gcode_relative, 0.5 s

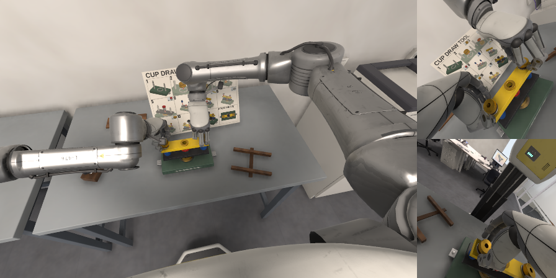R 552 -78 994, 0 1 -100, -99 12 0, 36, tips 14 25 134, 25 76 135, 6 77 135, -11 43 71. L 554 78 995, -1 0 -100, -93 36 1, 36, tips 14 -24 134, 25 -77 136, 7 -77 135, -11 -43 71. Base. Camera 130 -13 1553, 59 -12 -80, -20 -98 0

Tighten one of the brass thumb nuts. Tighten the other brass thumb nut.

T1 G91 G1 X0.3 Y0.1 Z0.7 A-0.1 B0.6 C30.8 S36.3
T2 G91 G1 X-0.2 Y-0.6 Z0.7 A0.3 B-0.1 C31.0 S36.1
